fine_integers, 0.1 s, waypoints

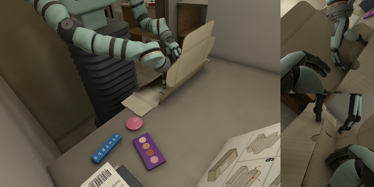R 519 39 855, 1 1 -100, 24 97 1, 63, tips 13 2 105, 18 78 105, 3 78 105. L 473 123 901, 40 -12 -91, -87 25 -42, 42, tips 13 -14 104, 17 -69 105, 3 -68 105. Base. Camera 895 -400 1286, -63 44 -63, 65 75 -12
51912,3936,85462,3847,31124,127,6297,1268,212,10469,1801,7779,10538,317,7759,10524,47304,12295,90063,-17140,22651,-5005,4209,1337,-1388,10419,1744,-6871,10513,320,-6843,10510,0,0,0

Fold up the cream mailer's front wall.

51694,3818,84282,3842,31251,-48,6578,1369,220,10479,1752,7731,10549,357,8424,10691,48214,12407,88819,-17397,22975,-4411,2787,1262,-1903,10427,1741,-6882,10513,323,-6844,10506,-23,15,1
